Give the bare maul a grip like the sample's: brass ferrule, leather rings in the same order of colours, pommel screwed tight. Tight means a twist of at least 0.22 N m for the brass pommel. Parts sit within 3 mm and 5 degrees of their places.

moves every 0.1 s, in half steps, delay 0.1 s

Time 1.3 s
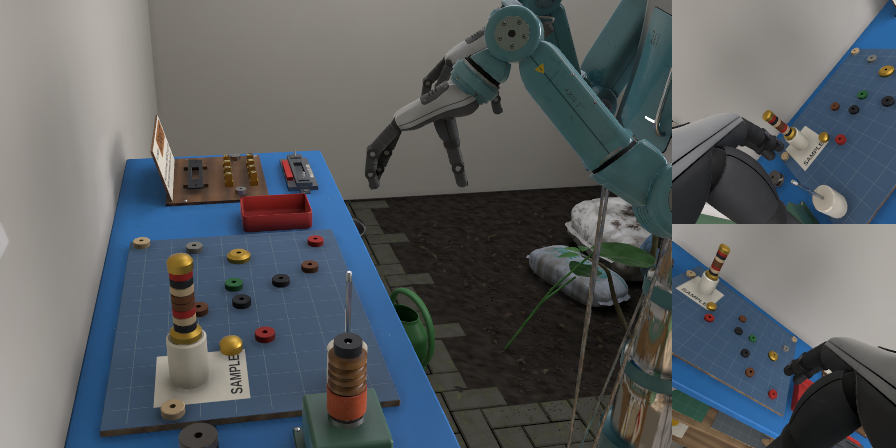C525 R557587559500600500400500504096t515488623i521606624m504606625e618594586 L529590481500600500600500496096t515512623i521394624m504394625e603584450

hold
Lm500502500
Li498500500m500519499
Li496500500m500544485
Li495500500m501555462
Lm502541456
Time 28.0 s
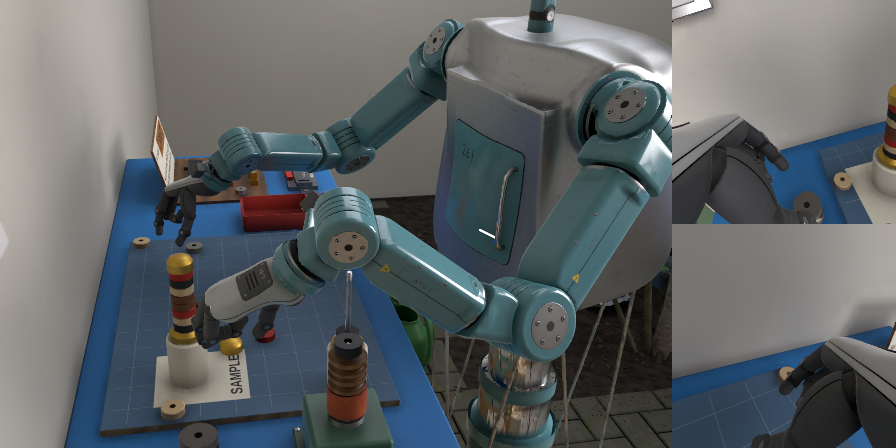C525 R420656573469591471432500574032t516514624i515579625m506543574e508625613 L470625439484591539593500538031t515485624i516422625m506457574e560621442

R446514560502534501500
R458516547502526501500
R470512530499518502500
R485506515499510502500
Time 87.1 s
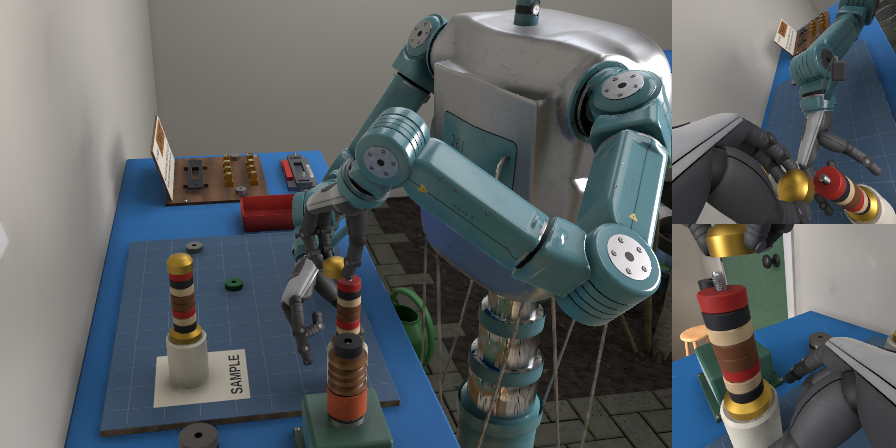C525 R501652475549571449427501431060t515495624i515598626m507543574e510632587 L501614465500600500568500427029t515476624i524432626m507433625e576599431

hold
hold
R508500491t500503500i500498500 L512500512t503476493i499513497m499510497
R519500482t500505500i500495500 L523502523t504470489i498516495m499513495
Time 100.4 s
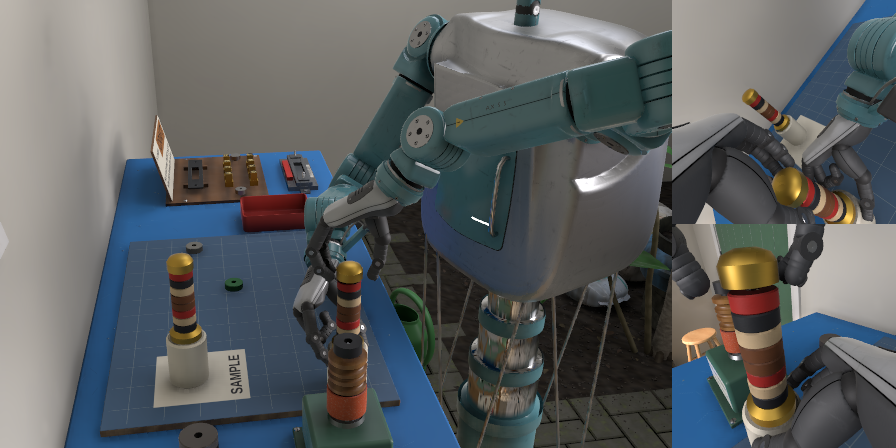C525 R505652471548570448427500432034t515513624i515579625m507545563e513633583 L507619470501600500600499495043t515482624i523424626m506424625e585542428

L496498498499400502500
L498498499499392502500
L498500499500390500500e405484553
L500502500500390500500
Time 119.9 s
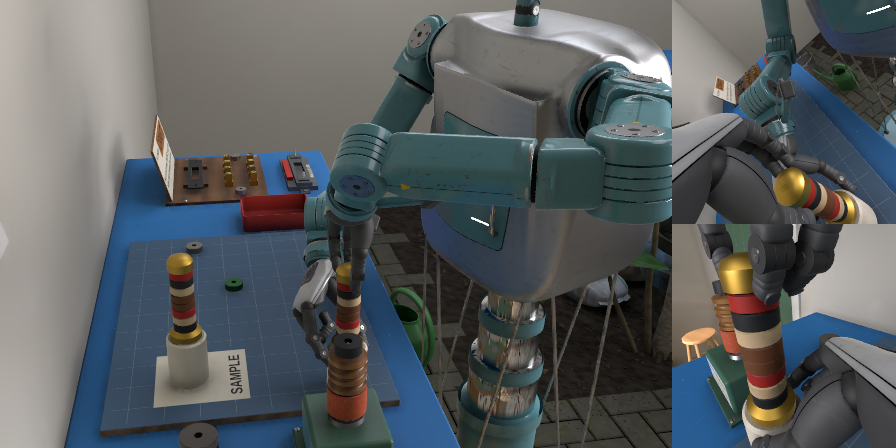C525 R505652471548570448427500432034t515513624i515579625m507545563e512633584 L506620470500600499534499406044t515483624i524424625m506424625e576566426

Re501502503 L499500502502406501500e552462490
L499498502502416501500
L500500500502422501500
L500502500500424500500e507466505
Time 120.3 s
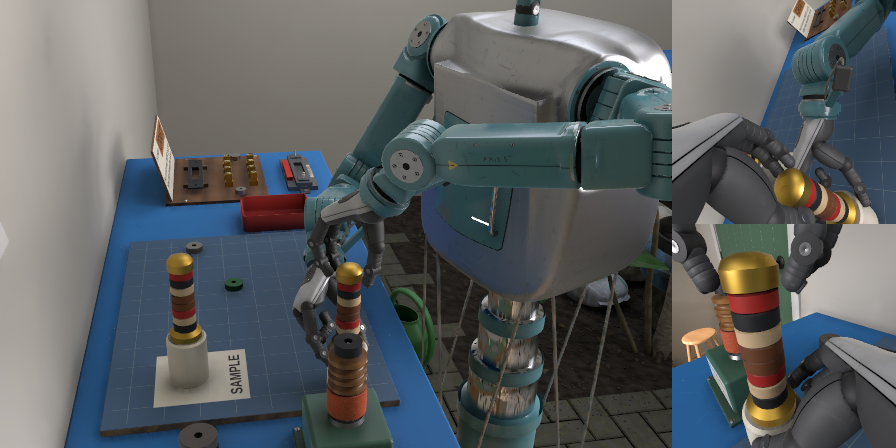C525 R505652471548570448427500432034t515513624i515579625m507545563e512633584 L506620470500600500584500445043t515482624i524424625m506424625e587559423

L500500500500424500500
L497498501500420500500
L498500499500412500500e462486512
L498500499500404500500
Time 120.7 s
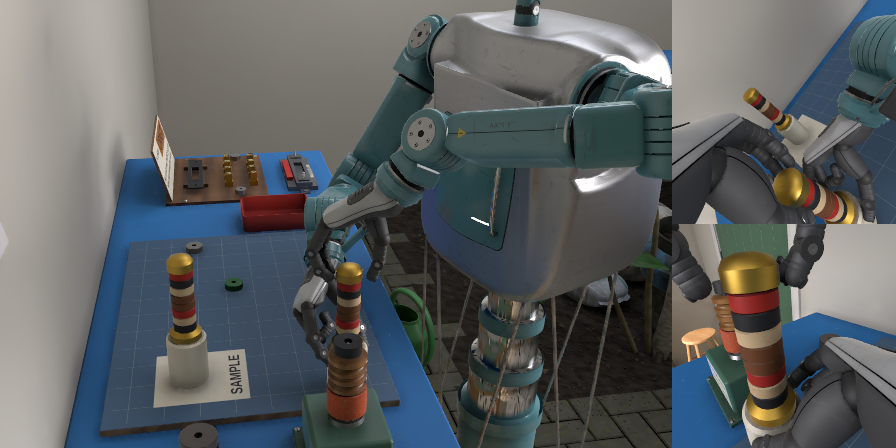C525 R505652471548570448427500432034t515513624i515579625m507545563e512633584 L506620470501600500600499498043t515482624i524424625m506424625e587554424

L496500498501400503500e426480531
L498500499501396503500
L497500501500394500500
L499500502501402498500e411494555
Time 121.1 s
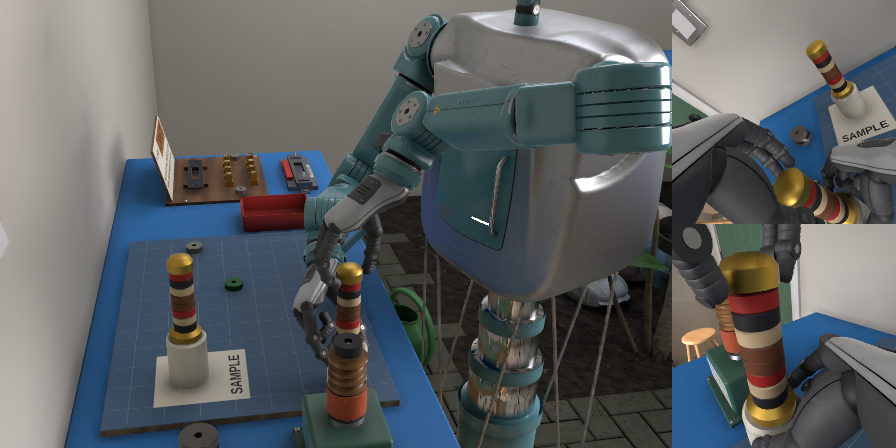C525 R505652471548570448427500432034t515513624i515579625m507545563e512633584 L506620470499600500577500564043t515482624i524424625m506424625e573551430

L499502502500422500500
L500500500498446499500
Rt499533492i504468492 L500500500500472500500
hold
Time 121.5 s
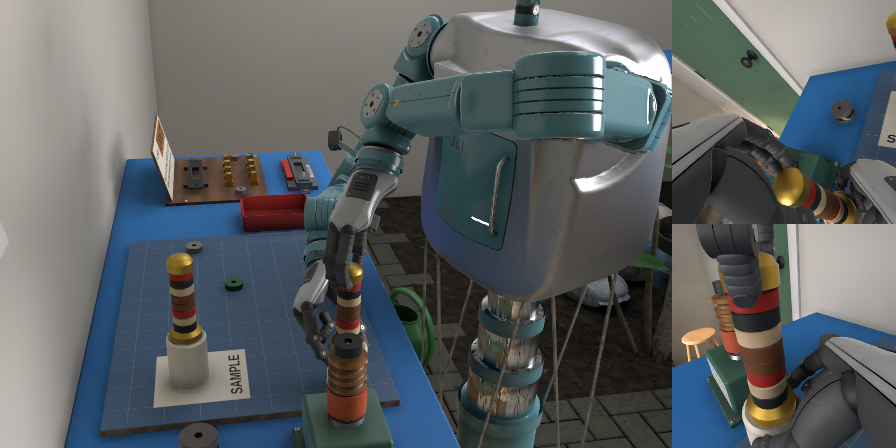C525 R505652471548570448427500432034t515513624i515579625m507545563e512633584 L506620470500600500537500593043t515482624i524424625m506424625e559550439

L501502498
hold
hold
hold
L498500499501502498500t500495500i500505500m500505500
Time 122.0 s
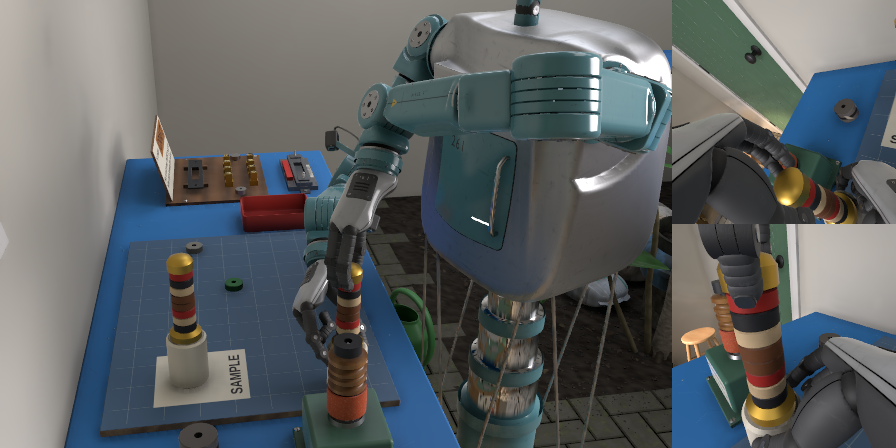C525 R505652471548570448427500432034t515513624i516579625m507545563e512633584 L506620470499600500536500593043t515482624i524424625m506424625e558550439

L498500499501506498500
L498500499500516500500t500495500i500505500m500505500
L500500500500528500500t500496500i500505500m500505500
L501500498500548500500t499496500i500505500m500505500e535494478
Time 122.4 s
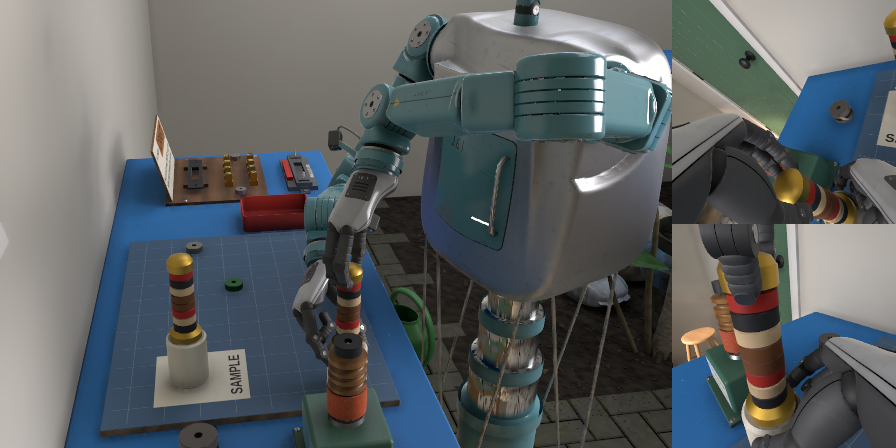C525 R505652471548570448427500432034t515513624i516579625m507545563e512633584 L506620470500600500543500590034t516478625i524429626m506429625e559550438

L501500498500570500500t500496499i499503499m500502499
L500502500500590500500t501484496i499508498m500507497
L500502500500602500500t502473491i498512496m500512495e591514450
L501500498500608500500t502470490i498515496m500514495
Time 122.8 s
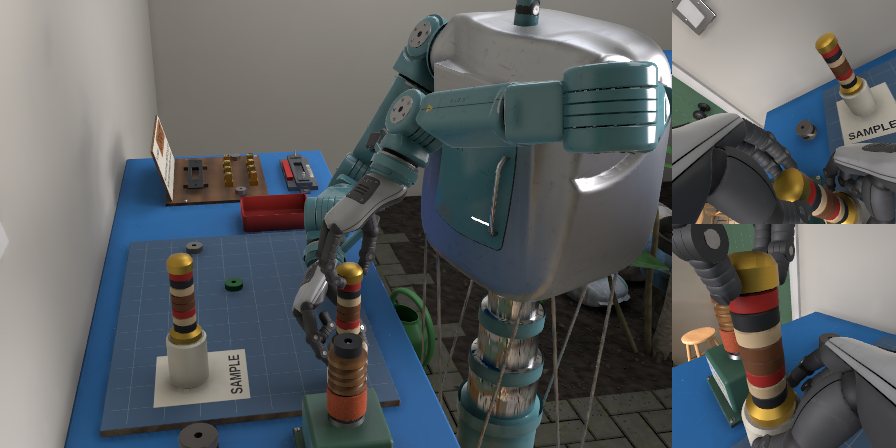C525 R505653471548570448427500432034t515513624i516579625m507545563e512633584 L506620470500600500583500556029t516475624i524431625m506431625e570551431

L501500498500608500500t502470489i498516495m499515494
Rt500533492 L500500500502596501500t502471490e560502482
L500500500502584501500
L498500499500576500500
